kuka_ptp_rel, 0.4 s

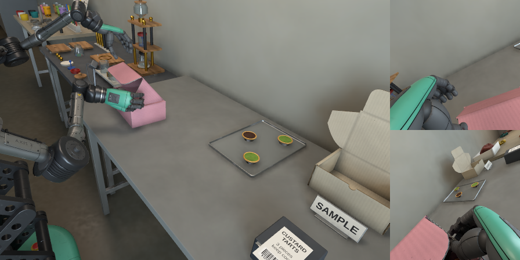R joints 53 0 -70 87 -32 -92 156, 592 90 135, 86 37 -35, 40 -92 -1, 0, tips 16 38 124, 23 53 126, 4 52 124, -12 63 121, -27 49 110. L joints 59 54 -28 107 49 -79 44, 603 279 252, 22 -16 -96, -97 -17 -19, 55, tips 15 -12 124, 21 -82 125, 5 -82 125, -12 -83 122, -27 -84 109. Torso joints 216. Base. Camera 241 -810 594, 48 69 -54, 84 -54 5

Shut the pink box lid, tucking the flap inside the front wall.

R: PTP_REL {A1 0.01, A2 -0.06, A3 -0.03, A4 -0.03, A5 -0.03, A6 -0.04, A7 -0.01}
R: SET_thumb({thumb_x 0.3, thumb_y 0.9, thumb_z 0.0})
R: SET_index({index_x -0.6, index_y -1.0, index_z -1.0})
L: PTP_REL {A1 5.71, A2 -7.88, A3 -8.87, A4 3.24, A5 -7.51, A6 -8.18, A7 -1.17}
